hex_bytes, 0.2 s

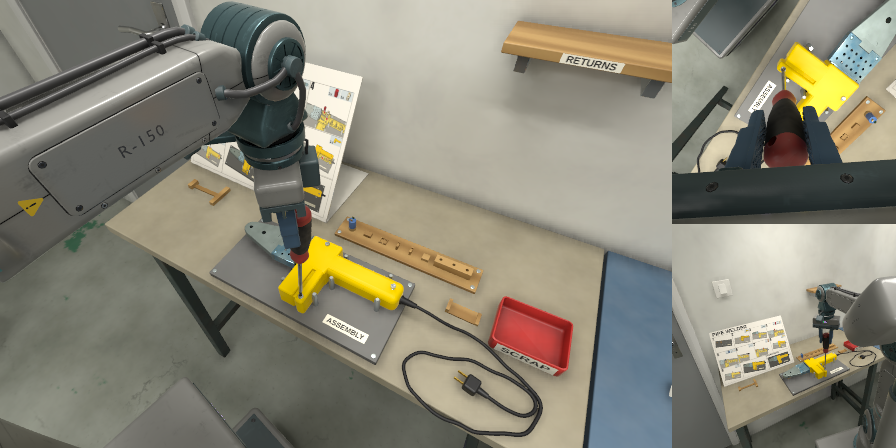R -71 352 315, 1 100 0, -17 0 99, 32. Camera 567, -2 74 67, 100 3 0

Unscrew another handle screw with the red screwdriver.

80C8177FE80680F266CA8
